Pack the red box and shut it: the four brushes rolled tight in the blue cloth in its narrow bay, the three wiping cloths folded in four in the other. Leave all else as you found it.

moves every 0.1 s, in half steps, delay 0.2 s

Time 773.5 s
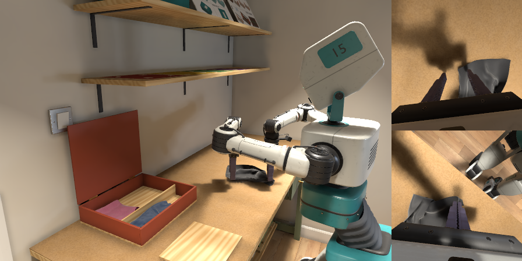C515 R589645566501600500500500400002e645572616 L543641569501600508506492599066e525572490

L504526512492506502500
L502522511494504501496
L502516508496502500500
L501508503497502501496
hold
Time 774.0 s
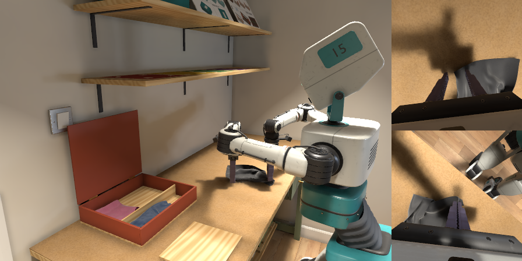C515 R589645566501600500500500400002e645572616 L544648572501600500510500599053e530576498

L500500500502500501496
hold
L497500501500500500496
hold
L500500500500500500496
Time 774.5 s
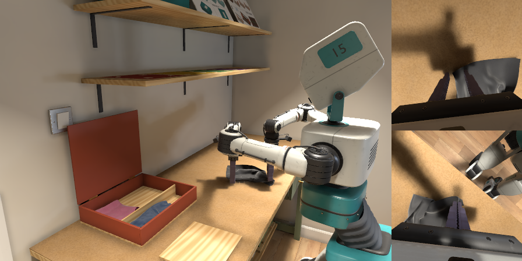C515 R589645566501600500500500400002e645572616 L544649572500600500511500599041e531577499

hold
L500500500500500500497
hold
L500502500
L500506500
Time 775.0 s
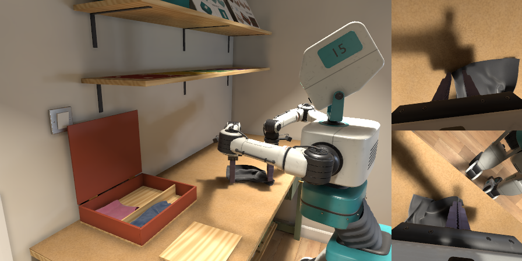C515 R589645566501600500500500400002e645572616 L544649572500600500511500599034e531577499

L500506500
L500506500
L500506500
hold
L500506500
hold
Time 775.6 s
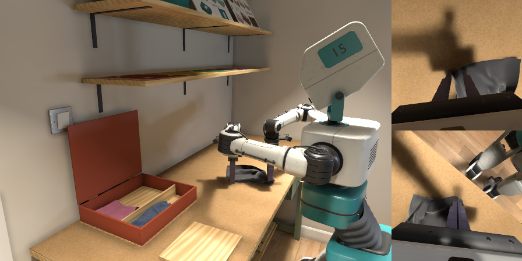C515 R589645566501600500500500400002e645572616 L544650572500600500511500599034e531577499

hold
L502506501500500500496
L501506503
L501506506498500499496
R500500500 L501506506
L501506503499500502496
L502506504
L501506506498500499496
L501506506498500499500
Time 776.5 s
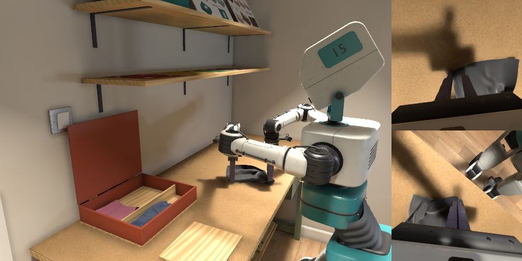C515 R589645566501600500500500400002e645572616 L544650574500600500511500599026e532577500

L501506506500500500496
hold
L500506504500500500496
L501506506
L501506506497500501496
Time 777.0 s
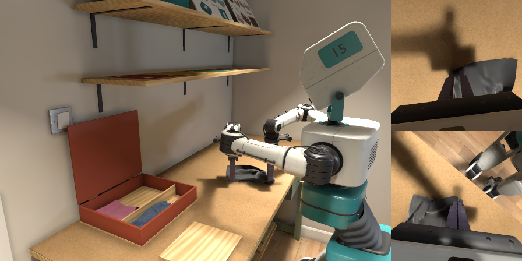C515 R589645566501600500500500400002e645572616 L544650575500600500511500599018e532578501

L501506506
L501506506500500500497
hold
L501506503500500500497
hold
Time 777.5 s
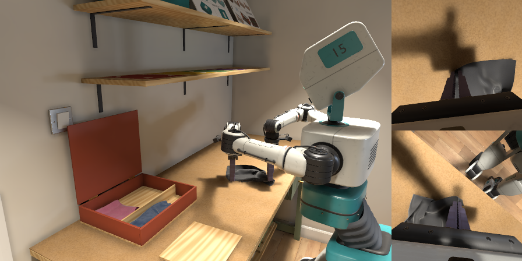C515 R589645566501600500500500400002e645572616 L544650576500600499511501599009e534578503

L502506501500500500497
hold
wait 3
L500506500500500500505
hold
hold
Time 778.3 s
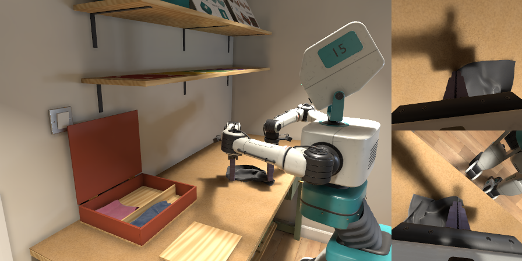C515 R589645566501600500500500400002e645572616 L544650576500600499511501599002e534578503

hold
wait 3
R500490500 L500494500
R499480502499500502500 L501482498
R499468502 L501464498501498498500
R499460502502498501500 L501452498503496499500
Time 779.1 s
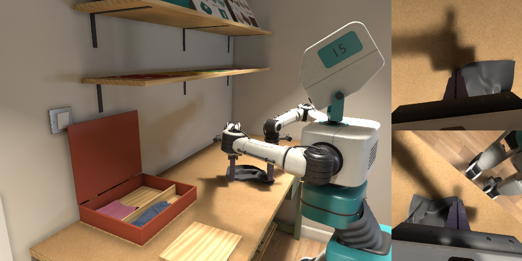C515 R589644566501600500500500400002e645571616 L544649576500600499511501599002e534578503

R498454503502494501500 L499450497502496501500
R498456506502490501500e508474498 L498452492500494500500
R498456511502488504500e511474498 L499454487501490498500
R497456508502488504500e511476498 L496454481502486497500
R497456508502486501500 L494454480502486497500
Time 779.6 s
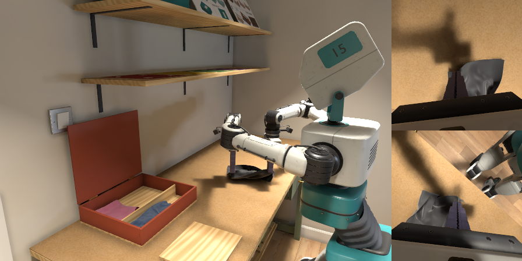C515 R589634567499600500504501400002e647566615 L544637575500600500507500600002e533572501

R496456510503486502500 L496454481502486497500
R497458508503486502500 L497456479502486497500e488474478
R496460507503486502500 L497456479502486497500e488472474
R494462506505484503500 L497458475504482498500
R492464505504482505500 L498462470506480499500
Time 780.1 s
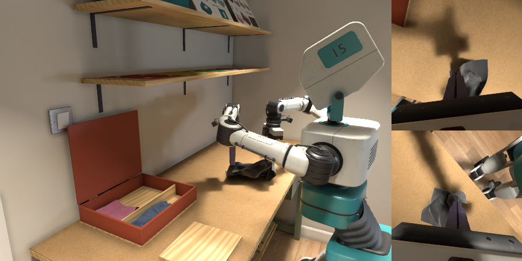C515 R588622570496600503517503401002e649561615 L543625570502600503494497600002e529566494

R491466504504480505500 L499464468506480499500
R491466504505480503500 L499464468506480499500
R491466504505482503500 L499464468506478499500
R491466504507482504500 L498464466506478499500
R492468502507480504500 L500466467506480499500
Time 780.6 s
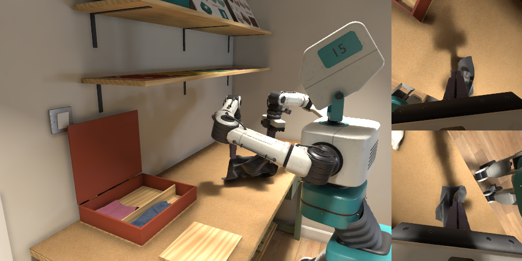C515 R586611571491599505533508406002e649557613 L543614562503600509476492597002e524560484

R490472501504480505500 L501468468506480499500
R489476502502482504500 L503470469504478500500
R489478502504482505500 L505474470504478500500
R490480501505480503500 L508478469503478502500e497480467
R489480498505480503500 L508478469503478502500e499478468
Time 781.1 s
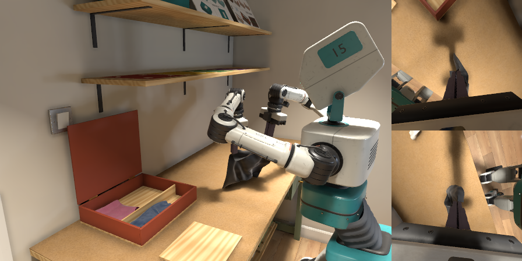C515 R583603571486599508549513414002e649554612 L543605553500599516457486589002e521556473

R488478500504480505500 L508478469504480500500
R488480500504482505500 L508478469504480500500
R490480501502482504500 L507478471503478502500
R489480498502480504500 L508478472503478502500
R489482498504480505500 L511480471503478502500
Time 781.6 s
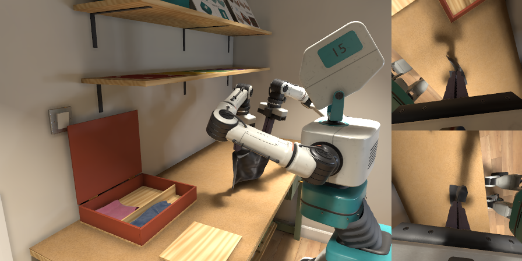C515 R580598571481598509563519425002e648553612 L545599545495598520440481578002e520552464

R488486497504480505500 L513484473502478504500
R488486497502482504500 L514484474502480504500
R487486499502482504500e502492497 L516484475502480504500
R487484499505480503500e500490496 L516484475502478504500
R488484497504480505500 L515484476502478504500
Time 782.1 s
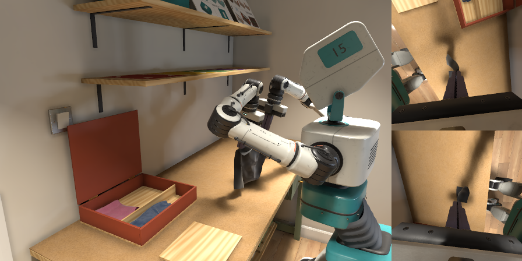C515 R577593571476597507575523438002e648553612 L548594537488597522426476563002e521547459

R490488496502484504500 L510488480503482502500
R494494498501490503500 L507492485502488501500
R496496500 L505496492
hold
L500500500
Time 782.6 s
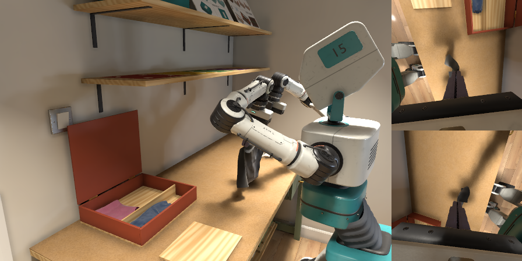C515 R574589570472596506583527451002e647552611 L551590532481596522417473549002e523543456

hold
hold
hold
hold
hold
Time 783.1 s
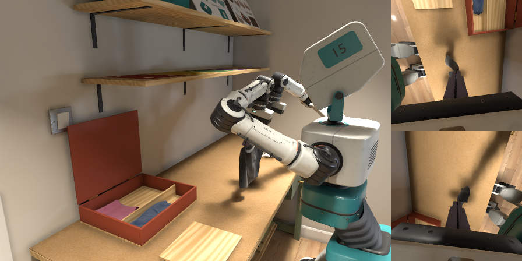C515 R574589570471596506583528451002e647552611 L551590531481596522417473549002e523543456

hold
hold
hold
hold
hold
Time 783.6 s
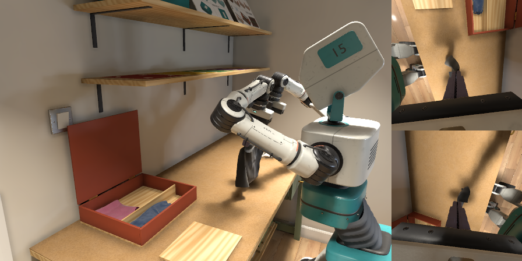C515 R574589570472596506583528451002e647552611 L551590531481596522417473549002e523543456

hold
hold
hold
hold
hold
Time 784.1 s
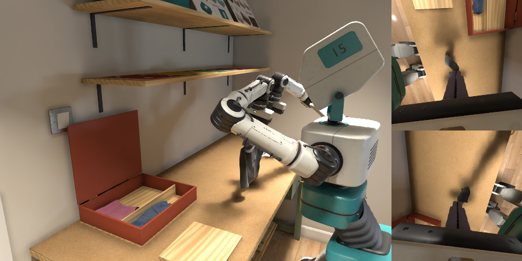C515 R574589570472596506583528451002e647552611 L551590531481596522417473549002e523543456

hold
hold
hold
hold
hold
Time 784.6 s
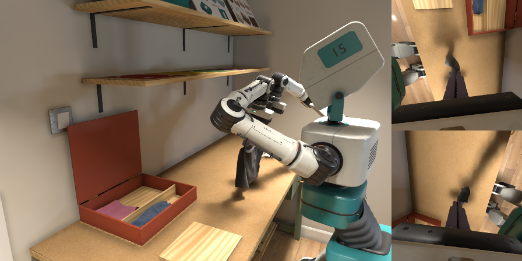C515 R574589570472596506583528451002e647552611 L551590531481596522417473549002e523543456

hold
hold
hold
hold
hold
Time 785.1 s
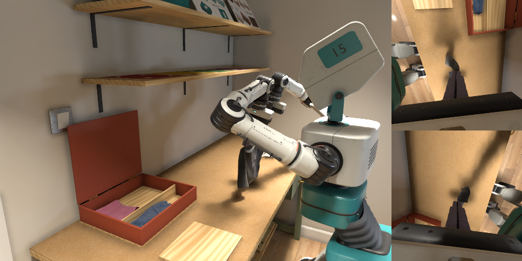C515 R574589570472596506583528451002e647552611 L551590531481596522417473549002e523543456

hold
hold
hold
hold
hold
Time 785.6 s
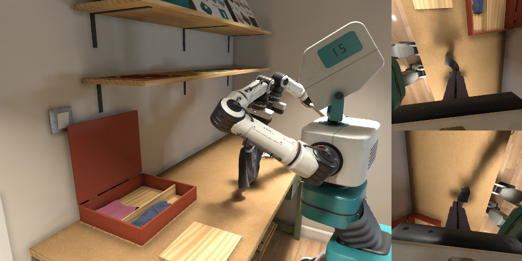C515 R574589570472596506583528451002e647552611 L551590531481596522417473549002e523543456

hold
hold
hold
hold
R507500497501498498500 L507502497e504492498
